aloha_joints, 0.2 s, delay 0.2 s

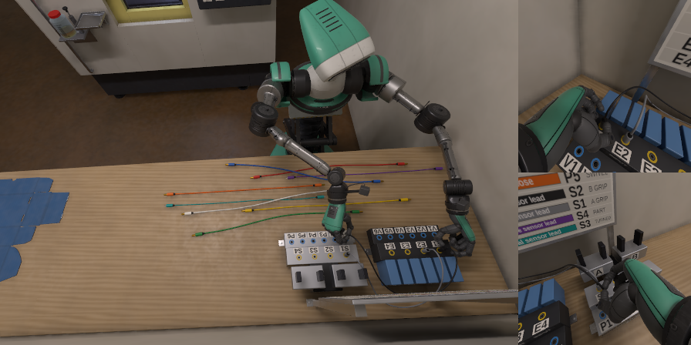R joints 126 19 -108 71 -114 55 -59, 761 -29 140, 45 51 -73, 74 -67 0, 0, tips 17 37 107, 20 51 108, 7 46 62, -10 44 56, -22 42 51. L joints 101 41 -75 58 60 -48 83, 816 302 101, 50 -49 -71, -70 -71 0, 13, tips 17 -27 107, 17 -67 108, 6 -43 74, -10 -41 64, -21 -39 59. Torso joints 156. Base. Camera 922 -302 1003, -45 -2 -89, 5 100 -5
[1.760, 0.718, -1.307, 1.016, 1.054, -0.832, 1.457, 0.14, 0.017, -0.027, 0.107, 0.017, -0.067, 0.108, 0.006, -0.043, 0.074, -0.010, -0.041, 0.064, -0.021, -0.039, 0.059, 2.192, 0.335, -1.890, 1.237, -1.992, 0.958, -1.022, 0.00, 0.017, 0.037, 0.107, 0.020, 0.051, 0.108, 0.007, 0.046, 0.062, -0.010, 0.044, 0.056, -0.022, 0.042, 0.051, 0.156, 0.000, 0.000, 0.000]

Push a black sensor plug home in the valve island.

[1.783, 0.795, -1.285, 1.151, 1.063, -0.910, 1.470, 0.12, 0.017, -0.027, 0.107, 0.017, -0.066, 0.108, 0.006, -0.044, 0.074, -0.010, -0.041, 0.066, -0.021, -0.039, 0.059, 2.188, 0.402, -1.901, 1.253, -2.020, 0.945, -0.997, 0.00, 0.019, 0.050, 0.099, 0.022, 0.040, 0.101, 0.007, 0.046, 0.063, -0.010, 0.044, 0.056, -0.022, 0.042, 0.051, 0.156, 0.000, 0.000, 0.000]
